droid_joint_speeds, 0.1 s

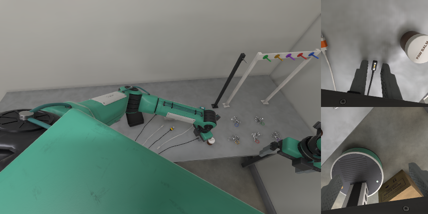R joints 108 59 -129 127 -98 65 -113, 440 -283 268, 0 1 -100, -1 -100 -1, 110. L joints 50 14 -88 80 52 -76 32, 512 -4 20, 0 -1 -100, -62 -78 1, 22. Torso joints 820. Head 29 55. Camera 119 33 800, 50 28 -82, 48 -88 0

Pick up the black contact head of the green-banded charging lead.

[0.00, 0.00, 0.00, 0.00, 0.00, 0.00, 0.00, 0.00, -0.03, -0.04, -0.01, -0.11, -0.01, 0.06, -0.05, 0.80, 0.000, 0.00, 0.00]
